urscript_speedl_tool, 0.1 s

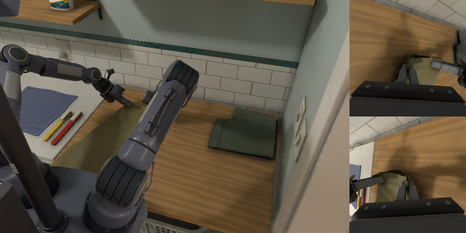R -123 861 1094, -38 80 46, 88 46 -9, 8. L -235 859 1132, 58 80 16, 77 -46 -45, 6. Base. Camera 927, 0 64 77, 100 1 0

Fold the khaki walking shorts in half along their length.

speedl(in_tool([-0.009, -0.023, -0.038, 0.07, 0.25, -0.16]), a=5) # right
rq_move(244) # right
speedl(in_tool([-0.010, 0.022, -0.039, -0.05, 0.22, 0.13]), a=5) # left
rq_move(239) # left
set_base([0.000, 0.000, 0.00])
